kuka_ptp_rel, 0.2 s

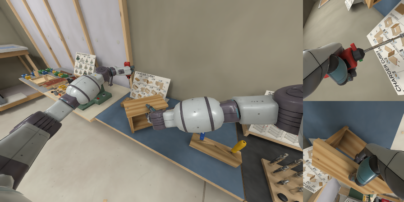R joints 114 15 -115 108 20 -47 -92, 719 228 967, 74 67 1, 2 -1 -100, 11, tips 22 40 153, 32 72 154, 7 72 154. L joints 72 52 -32 72 -45 32 27, 974 458 1152, 100 2 -5, -2 99 -15, 0, tips 13 -56 140, 27 -38 131, 8 -43 97. Torso joints 473. Base. Head 18 37. Camera 203 28 1448, 76 25 -60, 31 -95 0

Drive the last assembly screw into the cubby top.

R: GRIP(0.0)
L: PTP_REL {A1 0.81, A2 1.48, A3 -0.91, A4 4.32, A5 0.20, A6 0.87, A7 2.63}
